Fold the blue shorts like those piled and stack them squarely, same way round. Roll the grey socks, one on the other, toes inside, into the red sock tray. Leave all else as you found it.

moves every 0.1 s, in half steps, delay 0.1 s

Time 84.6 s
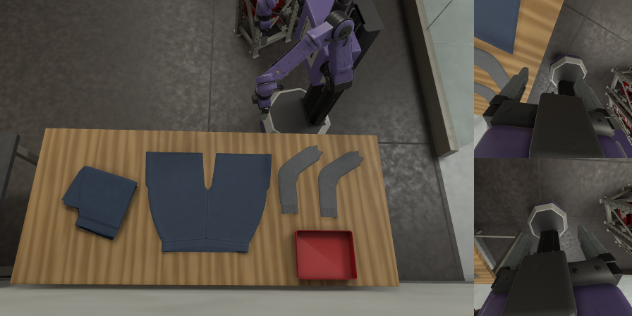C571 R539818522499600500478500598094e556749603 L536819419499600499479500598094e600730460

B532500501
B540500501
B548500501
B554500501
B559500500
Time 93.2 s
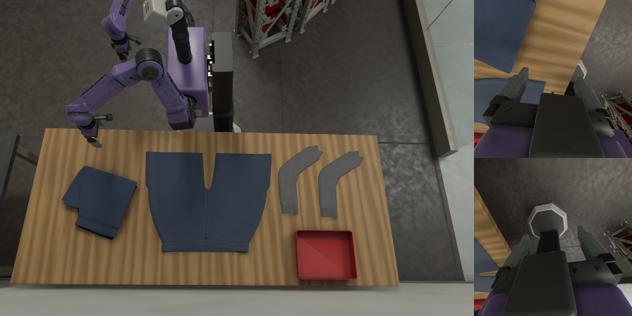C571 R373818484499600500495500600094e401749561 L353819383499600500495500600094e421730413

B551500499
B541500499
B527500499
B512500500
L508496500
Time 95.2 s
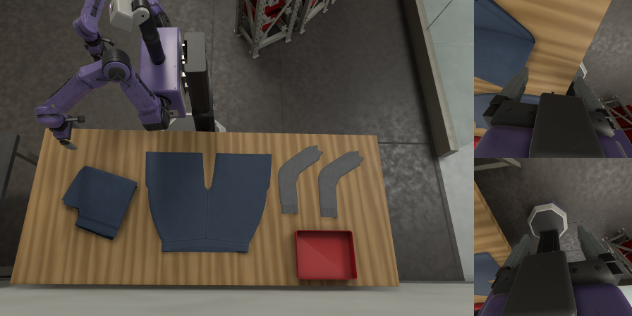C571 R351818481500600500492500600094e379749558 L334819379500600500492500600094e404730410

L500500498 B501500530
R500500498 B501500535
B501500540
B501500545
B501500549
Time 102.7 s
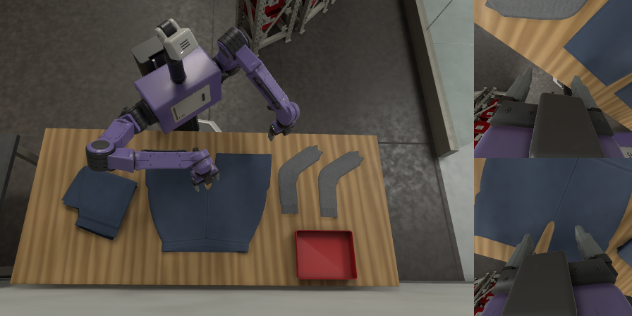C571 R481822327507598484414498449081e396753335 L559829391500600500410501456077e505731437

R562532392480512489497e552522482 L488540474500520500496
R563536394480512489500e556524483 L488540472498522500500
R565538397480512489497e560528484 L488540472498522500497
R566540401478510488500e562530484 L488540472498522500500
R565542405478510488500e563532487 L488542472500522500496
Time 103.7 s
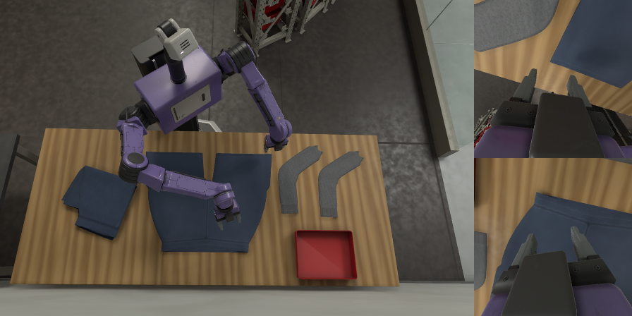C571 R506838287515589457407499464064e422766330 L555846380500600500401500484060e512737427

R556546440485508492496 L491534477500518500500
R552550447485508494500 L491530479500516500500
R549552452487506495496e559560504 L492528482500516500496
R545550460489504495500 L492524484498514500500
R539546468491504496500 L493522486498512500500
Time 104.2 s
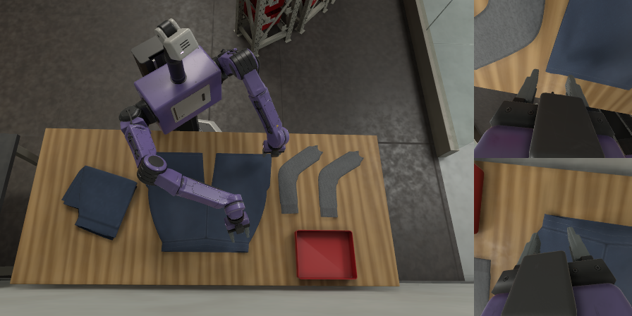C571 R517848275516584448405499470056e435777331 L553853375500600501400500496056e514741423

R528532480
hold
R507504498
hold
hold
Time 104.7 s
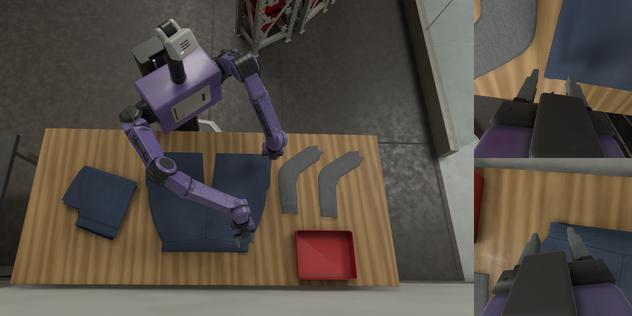C571 R521853272516582445404499471056e439781332 L552855374500600500400500500056e515742422

L500500500
R500504500 L500504500
R500508498 L500508500
R501516496 L500514500500502500500
R503520495 L500520498
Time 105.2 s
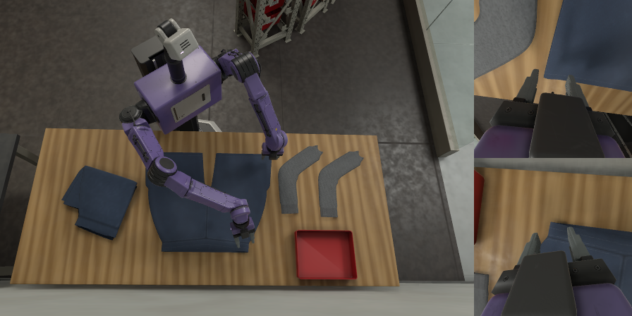C571 R521854271516582445404500471056e439782332 L552856374500600500400500501056e515742421

R503526495500500500497 L500524498500504500497
R504528493 L500528498
R504528493 L500528500500504500500
R503530495 L498528500500504500500
R504528493 L498528500500504500500
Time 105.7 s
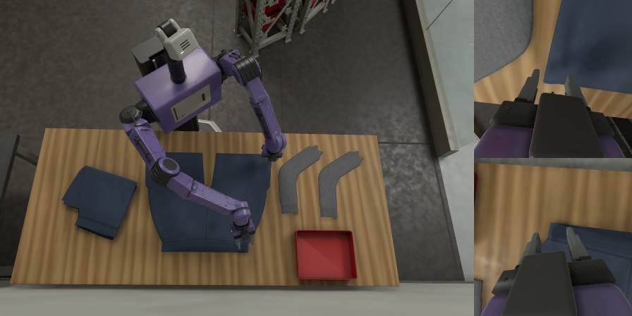C571 R522859270516582445404500471053e441786333 L552861374500600500400500503053e517745419

R503528495 L500526498500504500500
R502526492500500500497 L500524498500504500497
R503522495 L500522500
R501516496 L500516500
hold
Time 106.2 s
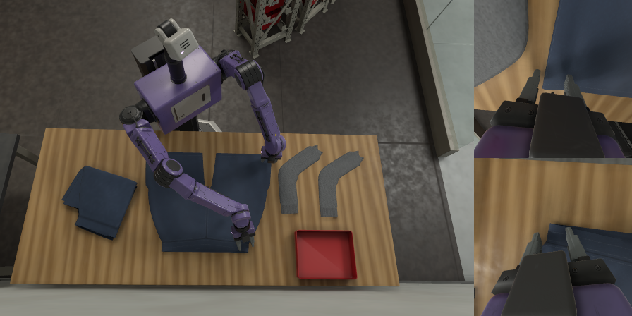C571 R523865269516582446404500471050e443790333 L552866373500600500400500506050e519748417

hold
R500502500
hold
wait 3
R500502500 L500504502
R500506500 L500506500
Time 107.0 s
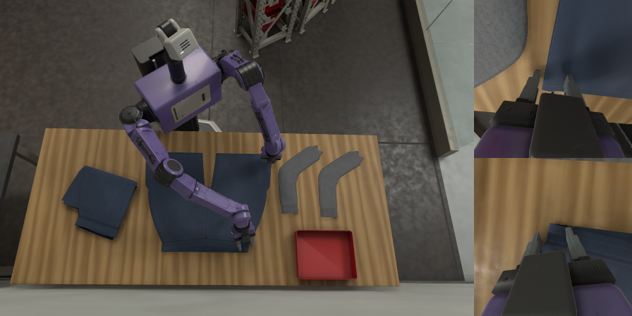C571 R523865269516582445404500471050e444790333 L552867373500600500400500505050e519748417

hold
L500504500
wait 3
L500504500
L500506500
hold
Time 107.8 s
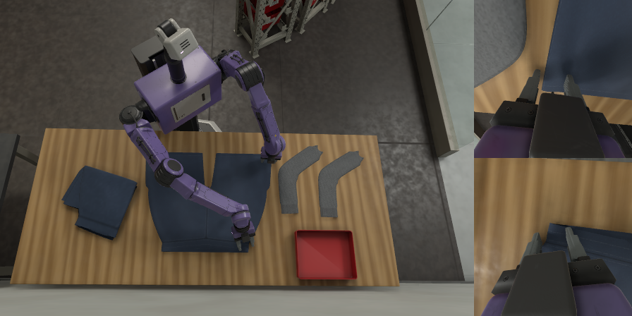C571 R523866269516582445404500471050e444791334 L552868373500600500400500505050e520748416

hold
R498504500500500500490 L498504500500500500494
R494504499500500500490 L494504500500500500488
R493504496500500500490 L492504500
R493504496500500500490 L492504500500500500490
R491504496500500498490 L490504500500500500490
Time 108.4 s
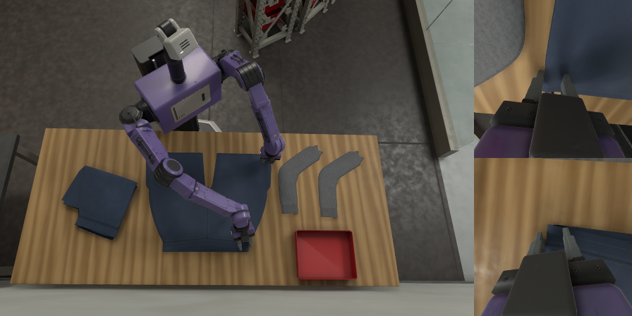C571 R522866268516582445404499471031e443790333 L551868373500600500400500505029e520748416

R491504496500500498494 L490504500500500500497
R491504496 L490504500
R491504496502500500494 L490504500502500500492
R491504496 L490504500
R491504496500500500493 L492504500500500500495
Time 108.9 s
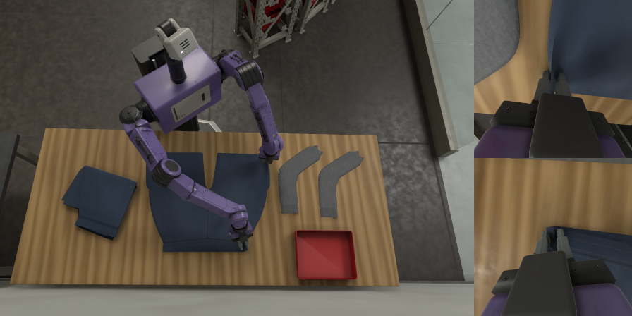C571 R520865268517582445404500471019e441789332 L549868373500600500400500505017e519748416

R489504495 L489504501
R489504495500500500496 L489504501500502498494
R489504495 L489504501
R491504496 L489506501502500500495
R491504494e489504493 L491506502502500500495
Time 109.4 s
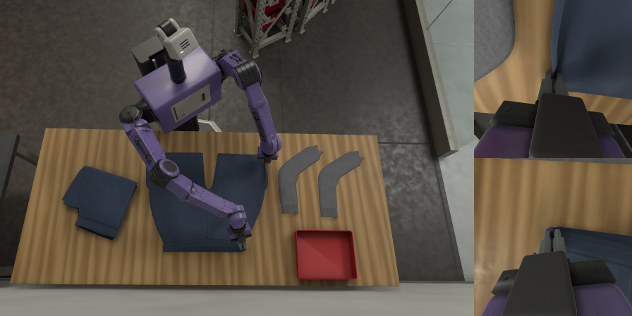C571 R518865268517582445404500471008e440788331 L548867373501600499400501506008e517747416

R493504494 L491508502
R495504495500502502495
L496508501
hold
R499504498500500500500
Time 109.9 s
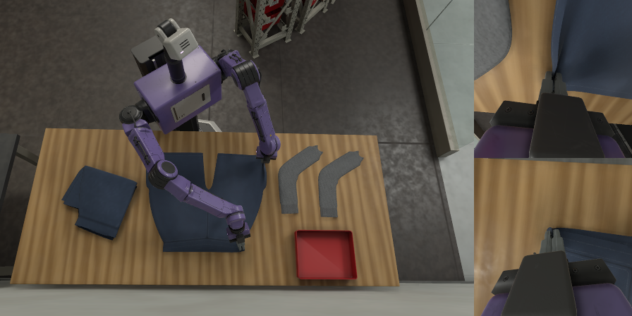C571 R518865267516582445404500471004e439788331 L547867373500600500400501505007e516747416

hold
hold
hold
R497496497 L496496501
R495490497 L492484500
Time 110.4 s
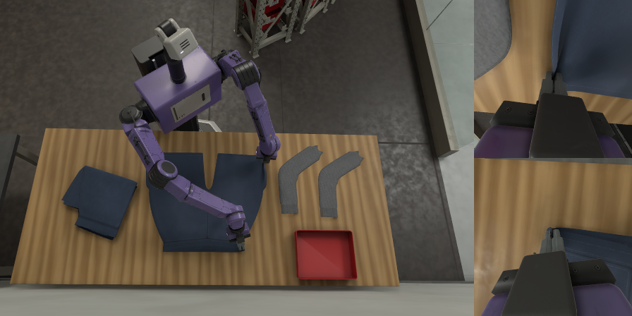C571 R518865267517582445404500471004e439788331 L547867373500600500400500505007e516747417

R491480496500502502500 L487470501e499480520
R490472498500504500500 L485460500e501474529
R488466499 L481452501
R485466500500504500500 L479446501
R482462500 L473440500
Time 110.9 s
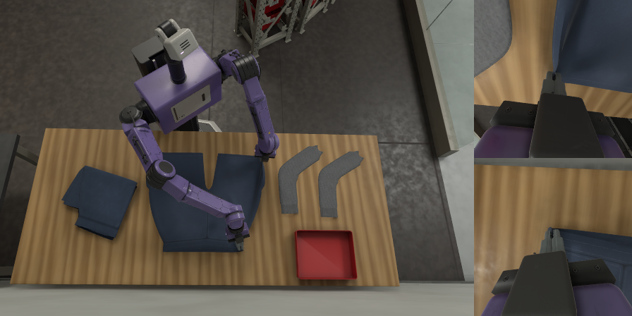C571 R516860267516582445404500473004e436784330 L544859373500600500400500506004e515742422

R480462499500504500500 L469436499500500500490e480466538
R478458499500506500500 L463430499501500502500e487466544
R475458500 L461426499501498504500
R471456499501506502500 L453422499500496506500
R469454501501506502500 L445418499500496508500
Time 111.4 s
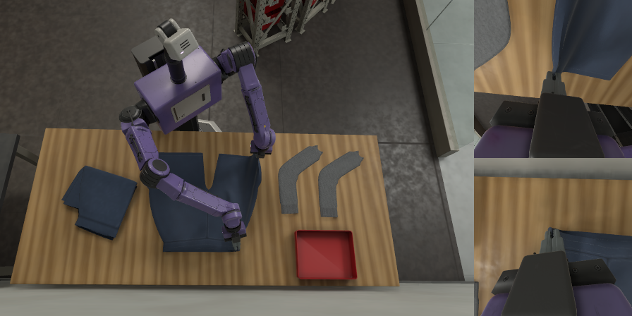C571 R511852267514582445403500476004e432777330 L536845373499600500400499505004e510735431

R463452499502508500500e466470496 L436414499500496508500
R461452499502508500500 L430414499502496509500e486472556
R459454500502508500500 L426416498502496509500e487476552
R459456500502508500500 L424420498502496509500e498478551
R457462500502508500500 L422426497500496508500e509484548
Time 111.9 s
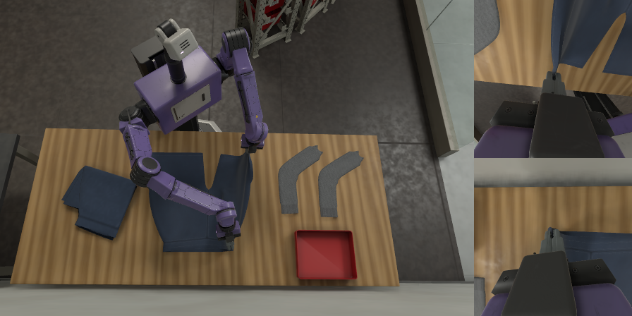C571 R503843267511583445402500481004e424770329 L522828373494600500400494501004e506729442

R455464499500508500500 L420434497500496508500e524488543
R453470499502510500500 L420440497500494510500e534494537
R453472499502510500500 L420444497501494511500e540496531
R454474501502510500500 L420448497501494511500e542500523
R452476501501510502500 L420454497500494510500e541504516
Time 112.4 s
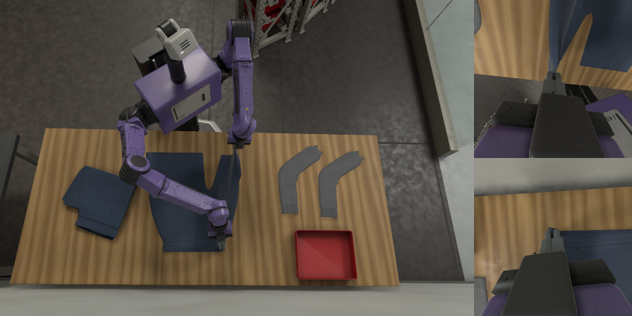C571 R494836267508583445401501487004e416765329 L506815372488599500401488498004e512727449

R452480501501508502500 L422460497500494510500e541506510
R455482499502508500500 L424464498500494510500e540508504
R457484500500508500500 L426468498500494508500e536508497
R459486498500508500500 L431472497500494508500e529508493
R463490499500508500500 L437476497e523508491
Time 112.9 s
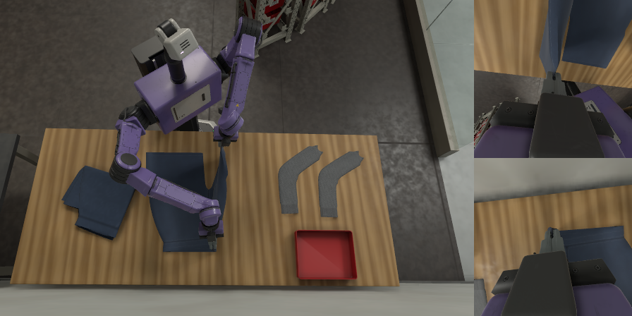C571 R485832267504584445400500493004e409762330 L491808371482598499402482493004e519729450

R467492500502506500500 L445480499500496506500e521510489
L463486499
hold
R496500501 L494498500500500502500
hold
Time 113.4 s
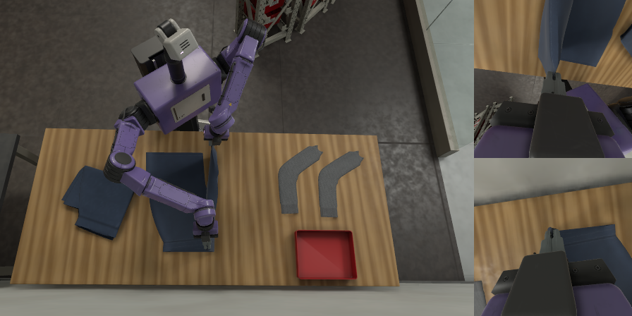C571 R481832267503584446400500495004e406761330 L483806371480598499402480492004e521730449

hold
hold
hold
hold
hold
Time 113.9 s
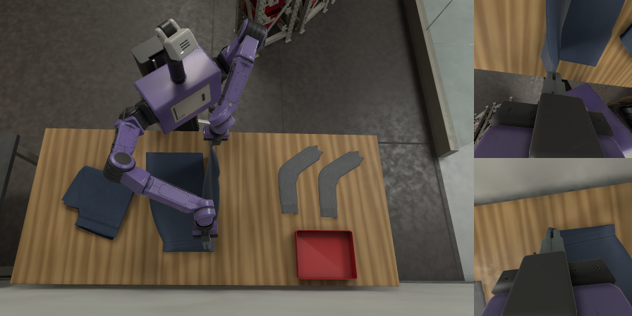C571 R480832267503584446400500495004e406761330 L483806371480598498402480492004e521730449

hold
hold
hold
hold
hold
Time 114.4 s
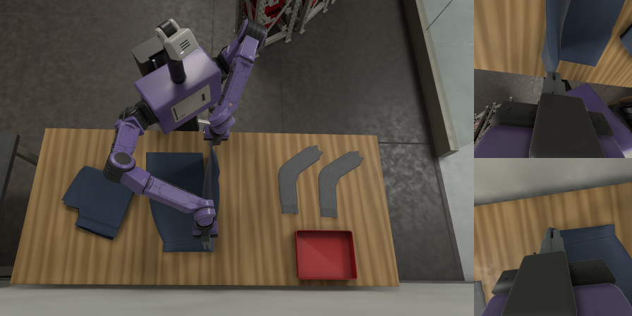C571 R480832267503584446400500495004e406761330 L483806371480598498402480492004e521730449

hold
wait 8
R488502499500502500500 L490502500500500502500
R475506500500504500500 L482506498499500504500e511506490
R461510501500506500500 L472510497e519510482
R452516501500508500500 L466514498499500506500e526516478
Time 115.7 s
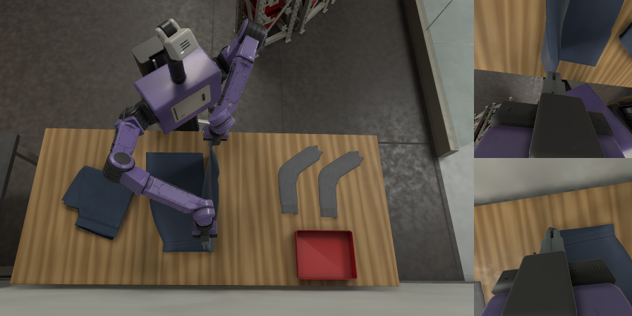C571 R478832267502584446400500496004e404761330 L482806371479598498403479492004e522731447

R447520499502508500500 L462516497500500506500e527518474
R442524500502510500500 L460518496500500508500e517514473
R440528500502510500500 L458520496500500508500e504510474
R438532501502510500500 L456524495498500508500e496506476
R435538502502510500500 L454528495498500508500e492506475
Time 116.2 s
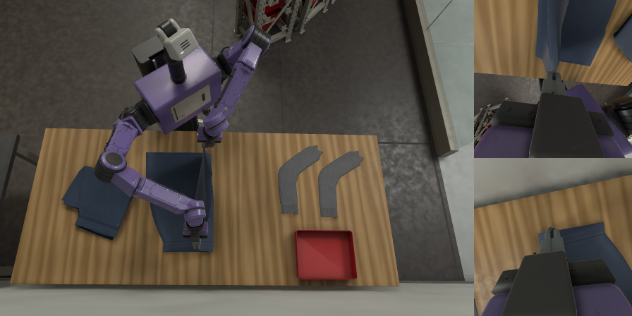C571 R467837267499585447400500502004e396761330 L474810370474597498404474492004e525733442

R436540501502510500500 L454530495498500508500e490508475
R436544501502512500500 L456532493e488508474
R438548499502510500500 L458532494500500506500
R440550500500510500500 L460534494500498506500
R442554500502510500500 L462536495
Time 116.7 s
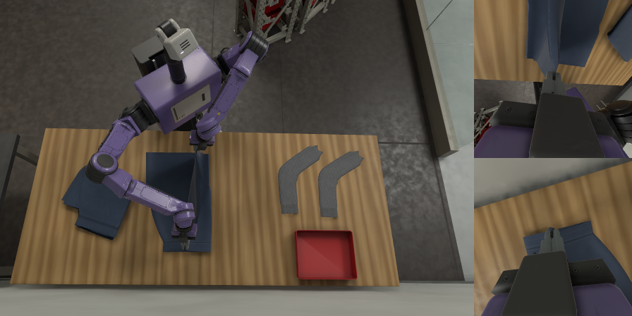C571 R454846267495585448400500509004e388764330 L465816369470596498405470492004e522735436

R446556501502510500500e472524495 L465536493499500506500
R450558502502508500500 L467536494
R454558501500508500500 L468534494499500506500
R459554500500506500500 L472534495
R465548501500506500500 L476530496499500504500
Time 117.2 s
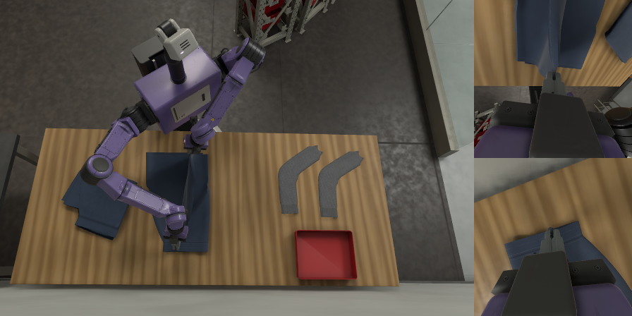C571 R444857267492586449401500515004e383769329 L458824367467594498406467492004e519737431

R471542501502506500500 L480526497
R481528501 L488516497
L494508499
hold
hold
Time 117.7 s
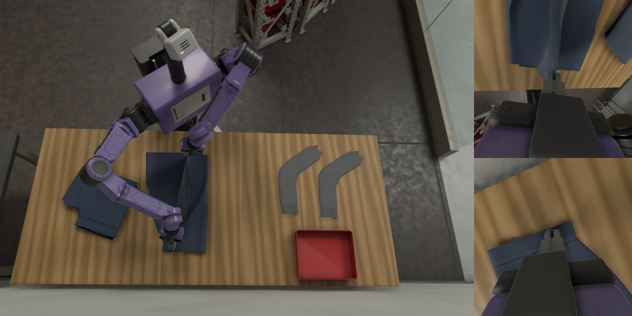C571 R439863267491586450402500518005e382771328 L455828367466594497406466492004e518738428

R498504500
hold
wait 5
R502502500500500502500
L502500499 B500500498
R504504499 B500500496
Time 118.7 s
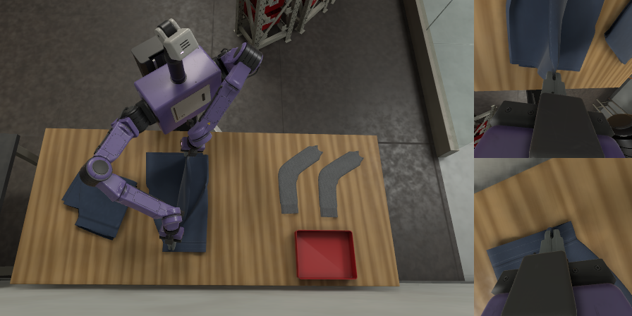C571 R439863267491586449402500518005e382770328 L454828367466594497406466493004e518738428

R504504499 L502500499500498500500 B500500494
R508504500500498500500 L502500500 B500500492
R513502499 L506500501500496500500 B500500491
R516502500500496500500 L508500502 B500500490
R523502499 L512500503500496500500 B500500488
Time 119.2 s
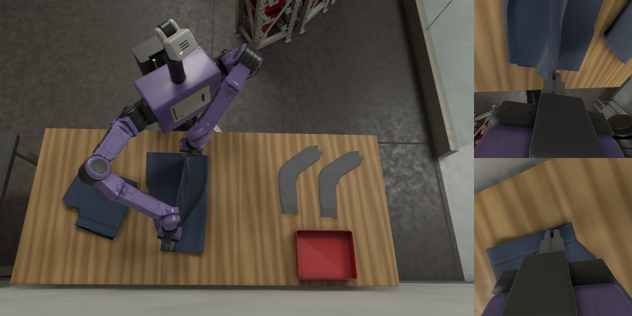C571 R436864267490586449402500519004e381770329 L453828367466594498406466494004e517738427

R529504499502496500500 L514500503500496500500 B500500487
R533502500502494500500e523504491 L514500501500494500500 B500500486
R539502499e523506491 L516500502500494500500 B500500484
R541502500500494500500e527504490 L518500502500492500500 B500500482
R546502499500492500500 L520500503500492500500 B500500482
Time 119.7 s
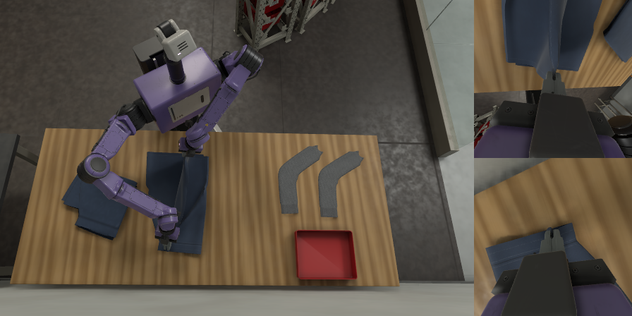C571 R433864267489586450402500522004e379771331 L452828366466594498406466495004e518737424

R552502499500490500500 L522500503500492500500 B500500481
R556502499500490500500 L524500504500492500500 B500500480
R558504498500490500500 L526500504500492500500 B500500478
R560502499500490500500 L526500504500490500500 B500500478
R565502498500490500500 L528500505500490500500 B500500477
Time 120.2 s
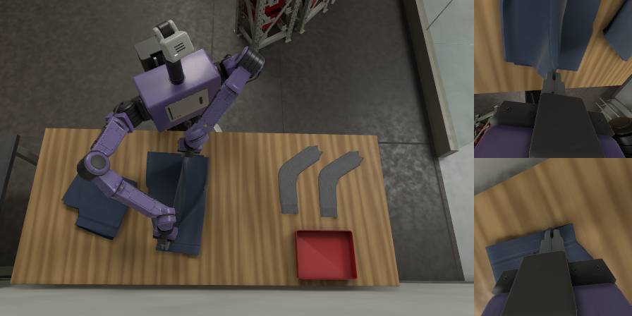C571 R431864267488586450403500522004e379770334 L451828366466594499406466497004e519735421

R568502498500490500500e546508489 L530500505502488500500 B500500477
R571502497500488500500 L532500504502488500500 B500500476
R573502498500488500500 L532500504500488500500 B500500475
R573502498500488500500 L530498503500488500500 B500500475
R575502498500488500500 L532500506500488500500 B499500475
